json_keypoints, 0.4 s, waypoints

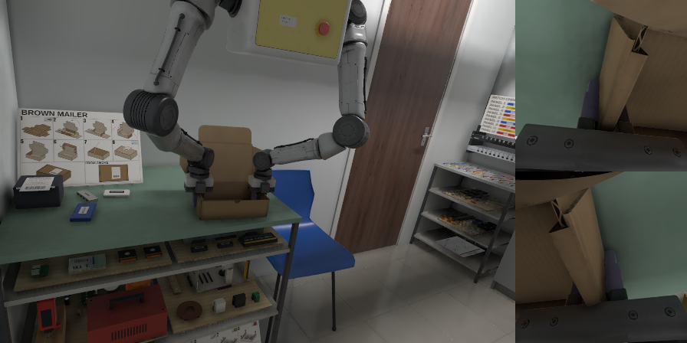R 113 -49 845, 0 1 -100, -7 -100 -1, 12. L 131 190 850, 0 0 -100, -7 -100 0, 9. Base. Camera -872 464 1332, 85 -42 -31, -40 -91 13
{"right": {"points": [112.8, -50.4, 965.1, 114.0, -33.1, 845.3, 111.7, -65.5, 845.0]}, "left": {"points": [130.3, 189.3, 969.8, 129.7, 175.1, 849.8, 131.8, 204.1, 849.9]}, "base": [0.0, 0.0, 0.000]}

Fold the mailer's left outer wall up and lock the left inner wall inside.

{"right": {"points": [111.7, -51.3, 958.2, 112.9, -35.0, 838.2, 110.6, -67.3, 838.2]}, "left": {"points": [130.4, 190.2, 953.4, 129.0, 176.4, 833.4, 131.0, 204.1, 833.4]}, "base": [0.0, 0.1, 0.000]}
